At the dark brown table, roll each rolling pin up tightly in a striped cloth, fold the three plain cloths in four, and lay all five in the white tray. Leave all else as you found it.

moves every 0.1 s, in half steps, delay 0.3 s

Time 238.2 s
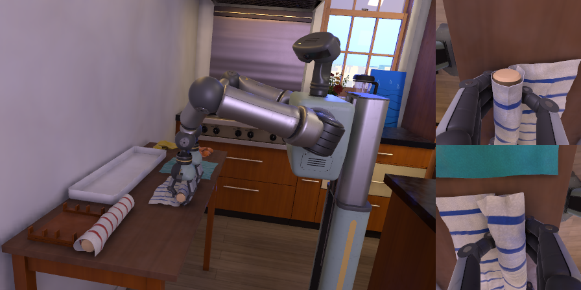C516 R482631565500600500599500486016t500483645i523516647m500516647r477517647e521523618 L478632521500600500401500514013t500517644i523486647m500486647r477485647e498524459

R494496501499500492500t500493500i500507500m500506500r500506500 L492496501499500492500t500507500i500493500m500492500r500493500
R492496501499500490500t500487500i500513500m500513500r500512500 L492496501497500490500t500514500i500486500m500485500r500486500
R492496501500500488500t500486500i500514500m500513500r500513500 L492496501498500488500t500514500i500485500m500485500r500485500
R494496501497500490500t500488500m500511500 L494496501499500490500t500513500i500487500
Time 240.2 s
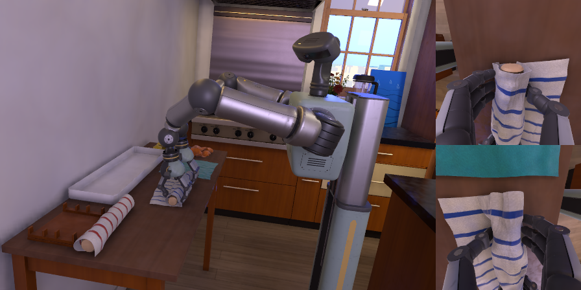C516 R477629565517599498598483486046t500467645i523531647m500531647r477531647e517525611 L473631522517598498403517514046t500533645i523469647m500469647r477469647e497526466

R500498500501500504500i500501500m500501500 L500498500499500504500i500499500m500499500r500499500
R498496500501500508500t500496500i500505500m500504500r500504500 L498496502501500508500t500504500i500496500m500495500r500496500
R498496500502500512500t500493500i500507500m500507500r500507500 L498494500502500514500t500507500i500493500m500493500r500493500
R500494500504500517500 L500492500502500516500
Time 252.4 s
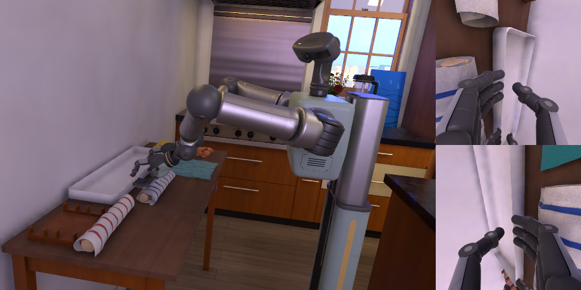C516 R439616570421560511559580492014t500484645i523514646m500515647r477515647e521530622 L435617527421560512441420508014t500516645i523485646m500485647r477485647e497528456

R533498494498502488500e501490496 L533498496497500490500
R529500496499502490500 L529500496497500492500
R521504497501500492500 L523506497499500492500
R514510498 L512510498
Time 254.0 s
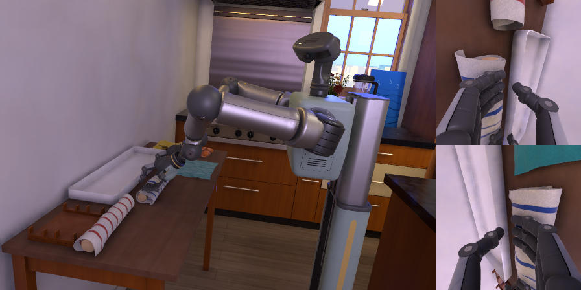C516 R446620569426566511566575491012t500484645i523514646m500514646r477513646e520531621 L441622526426567511434425510012t500516645i523486646m500486646r477486646e497529456

R488500502501500506500r500504501 L488500500501500504500i500497500m500498500
R488502502501500504500i500502501m500504501 L488500500501500506500
R488502502501500504500 L488498500i500497501
R488502502501500504500 L488500502501500504500
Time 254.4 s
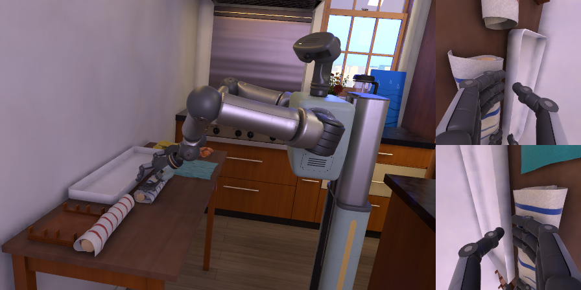C516 R443619569424564511563577491013t500484645i523515646m500514646r477514646e520532621 L438621527424564511437423509013t500516645i523486646m500486646r477486646e497530456

R487504504501500506500 L488500502501500506500m500498501
R487504504r500504502 L488500502i500497501
R488504502499500504500m500504501 L488500502501500504500
R488504502501500506500 L488502502501500506500m500498501
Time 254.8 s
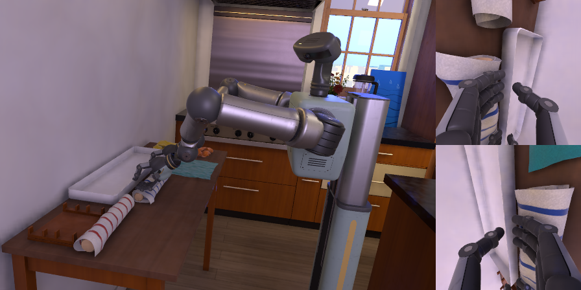C516 R440619570422561512560579491013t500484645i523515647m500514646r477514646e520532621 L435621527421561512440421509013t500516645i523486646m500485646r477485646e496531457

R488504502501500506500r500504501 L488502502i500497501r500499501
R488506502501500504500 L490502503501500504500
R488506502501500504500 L490504503501500506500
R490506503501500506500 L490504501r500499500
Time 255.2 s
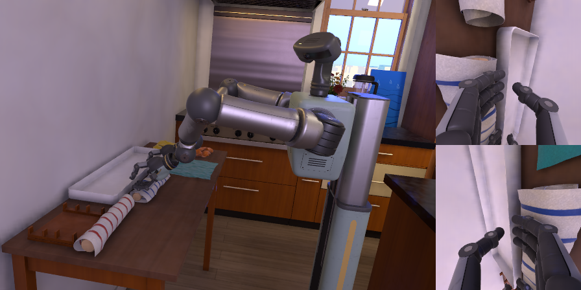C516 R437618570420558512558581491013t500484645i523515647m500514646r477515647e520533621 L432620528420558512442419509013t500516645i523486646m500485647r477486646e496531457

Rr500504500 L496504501i500496501
Lr500498500
Ri500503500 Lm500497500
Rm500505501
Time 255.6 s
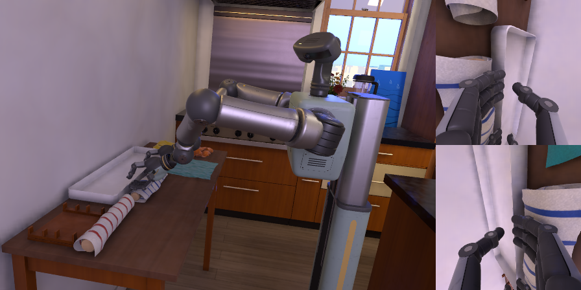C516 R434618571418556512555583492013t500484645i523514647m500514646r477515647e519533620 L429620528418556512444417508013t500516645i523486646m500485647r477486647e496532458

hold
Lm500497501
R502502502500498498500t500497500i500506501m500507501r500507501e499494496 L502500500t500503500i500493501m500494501r500495500
R504490503499498496500t500494500i500510501m500511501r500512501 L502486500501500496500t500506500i500488501m500490501r500490500
R504476501499500490500t500491500i500515501m500516501r500516501 L502474500499500490500t500509500i500484501m500486500r500486500e504478499
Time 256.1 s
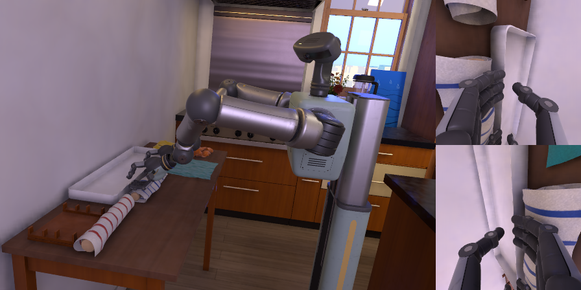C516 R434618571418556512555583492014t500484645i523514646m500515646r477515646e519533620 L429620528418556512444417508013t500516645i523486646m500485646r477486646e496532458

R506468499499500480500t500489500i500516500m500518500r500518500 L506468501496500481500t500511500i500484500m500487500r500487500
R510466497496500471500t500488500i500510500m500513499r500513499 L510466499496500473500t500512500i500491499m500490499r500490500
R516476498494500467500t500487500i500508500m500507499 L516476498494500467500t500513500i500493499m500492500r500491500
R518486498495500465500t500487500i500507500m500505500r500505500 L519486496495500463500t500513500i500493499m500491500r500491500
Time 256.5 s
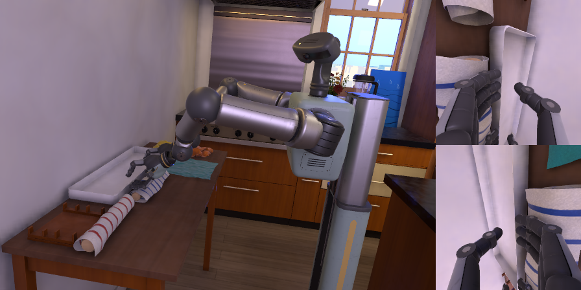C516 R434616571422561511561579492031t500478645i523525647m500526648r477527647e520529620 L429617528422561512440421509029t500522645i523473648m500475647r477475647e497528457

R519494496495500463500t500487500i500509500m500507500r500506500 L519496496495500463500t500513500i500491500m500490500r500490500
R519498496497502465500t500487500i500511500m500509500r500509500 L516498498495500465500t500513500i500490500m500489500r500489500
R519500496496500467500t500490500m500508500r500508500 L516502498495500465500t500510500i500492500m500491500r500491500
R517504496496500467500 L518506498496500467500
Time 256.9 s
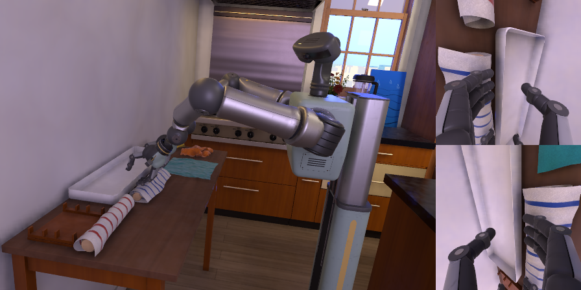C516 R438612570440579508578561489055t500464645i523536647m500537647r477537647e521525620 L433614527440579509422439512054t500536645i523464647m500464647r477464647e498524457

R514508500496500467500 L517510496496500469500
R514510498496500469500 L514512498496500469500m500499500
R514512498496500473500 L512514500496500471500
R512516498497500477500 L512516500497500477500
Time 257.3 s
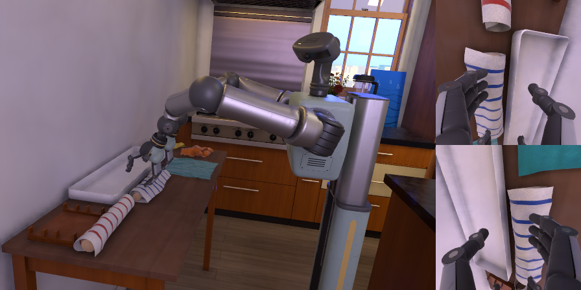C516 R442613570462592506591539487074t500454645i523545647m500545647r477545647e519525615 L437615527461592506409461513074t500546645i523455647m500455647r477455647e497524461

R510516499498500482500 L510516497496500483500
R506516499498500488500 L508516497498500486500
R506516499497500490500 L506516499498500488500
R504514501499502492500 L504516501499500492500
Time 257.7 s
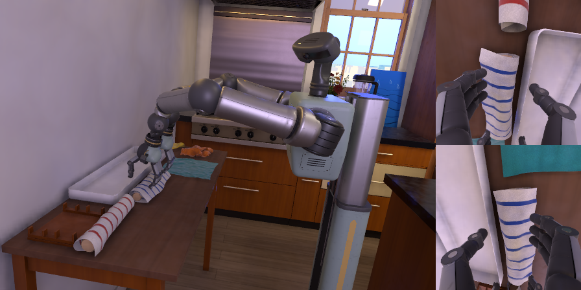C516 R445617569481598503597520486075t500453645i523545647m500546647r477546647e516527609 L440618527480598503403480514075t500547645i523455647m500454647r477454647e497526468

R504514501 L504514499
R506514499 L504514497
R506512499 L504512497
R504512499 L504512499
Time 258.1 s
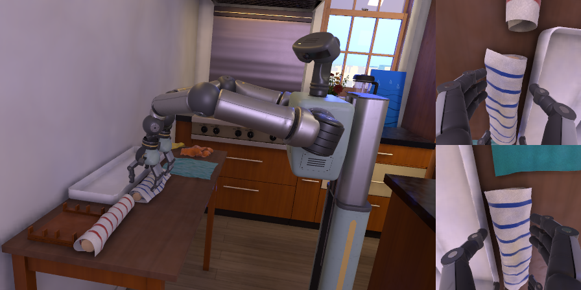C516 R445620569488599502598512486075t500453645i523545647m500546647r477546647e515530606 L440622527488599502402488514075t500547645i523455647m500454647r477454647e496529471

R506512499 L506512499
R506510499 L506510499
R508506499 L508506499
R510504499 L510504499
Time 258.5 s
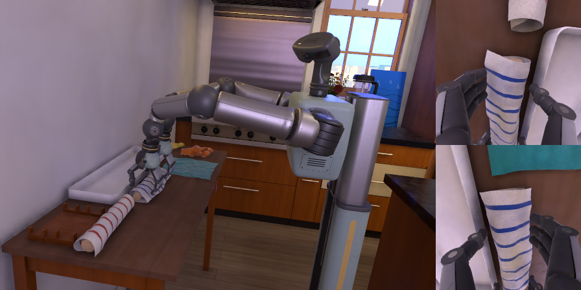C516 R446624569488599502598512485075t500453645i523545647m500546647r477546647e515531606 L441625526488599502402488514075t500547645i523455647m500454647r477454647e496531470

R512504500 L512504498
R514502498 L512502498
R514502498 L514502498
R514500498 L516500498e500498500
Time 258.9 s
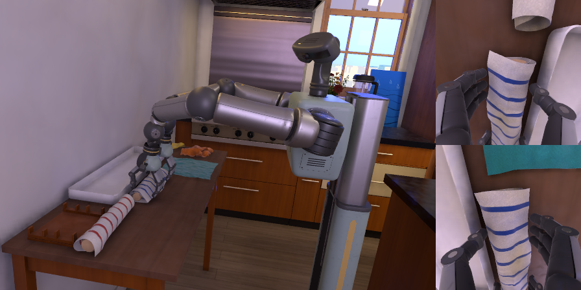C516 R447625569488599502598512486075t500453645i523545647m500546647r477546647e515532608 L442627526488599502402488514075t500547645i523455647m500454647r477454647e496531469

R518500498 L517500496e500496500
R518500498 L517498496
R518500498 L519500496
R516500498 L516500498
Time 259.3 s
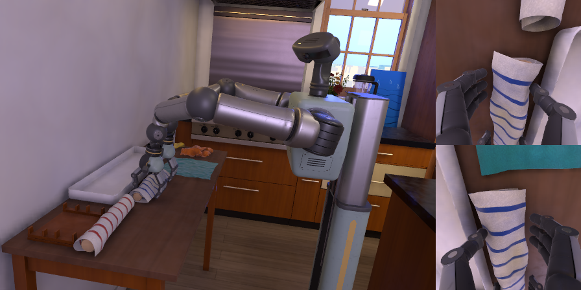C516 R450626568488599502598513486075t500453645i523545647m500546647r477546647e516532610 L445628526488599502402488514075t500547645i523455647m500454647r477454647e496530468

hold
R504498499
hold
hold
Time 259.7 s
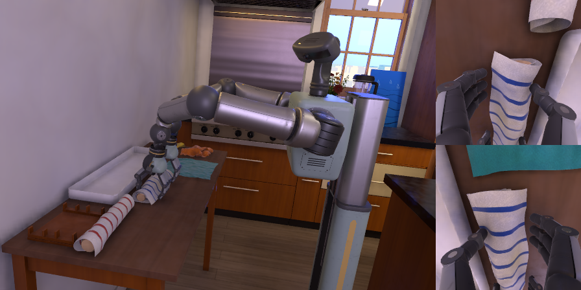C516 R453626568488599502598513485075t500453645i523545647m500546647r477546647e516532612 L448628525488599502402488514076t500548645i523455647m500454647r477454647e496530466

R504498499t500502500i500498500m500498500r500498500 L506498499t500498500i500503500m500502500r500502500
R506498499t500506500i500495500m500495500r500494500 L506500499t500494500i500506500m500506500r500506500
R506500499t500509500i500491500m500491500r500491500 L506500499t500491500i500509500m500509500r500509500
Rt500511500i500489500m500489500r500489500 L506500499t500489500i500511500m500511500r500511500
R504500499t500511500i500488500m500488500r500488500 Lt500489500i500512500m500512500r500512500
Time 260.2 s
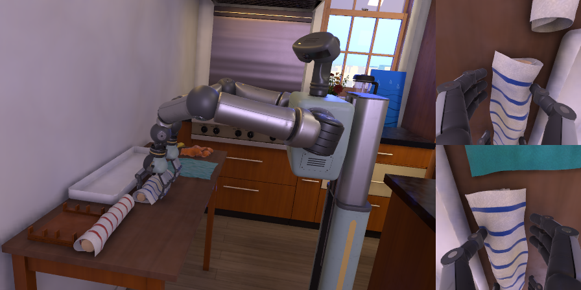C516 R454626568488599502598512485074t500453645i523545647m500545647r477545647e516532612 L448628525488599502402488514074t500547645i523456647m500455647r477455647e496530466

R506500499t500511500i500488500m500488500r500488500 L504500499t500489500i500512500m500512500r500512500
Rt500512500i500493500m500489500r500489500 Lt500488500i500510500m500511500r500511500
Rt500504499i500497499m500498499r500498499 L504498499t500495500i500505500m500505500r500505500
R504498501i500498500m500499500r500499500 L504498499t500494500i500503500m500504500r500504500
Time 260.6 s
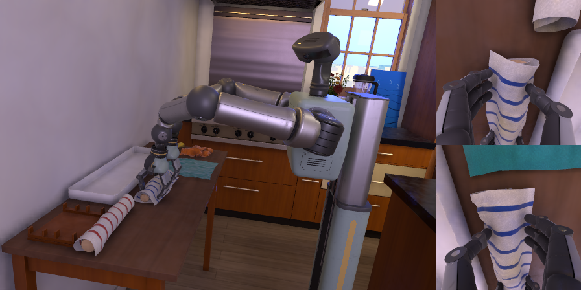C516 R454627568488599502598513486051t500464645i523533647m500533647r477533647e516532612 L449628525488599502402488514051t500536645i523468647m500467647r477467647e496530465

R506500501t500503500i500496500m500498500r500498500 L504500499t500497499
Rt500503500i500499500m500498500r500499500 Lt500494498i500503499m500504499r500503499
R504498499t500506499i500498499m500497499r500497499 L506498499t500491498i500505499m500505499r500505499
R504498499t500509498i500496499m500495499r500495499 Lt500491498i500506499
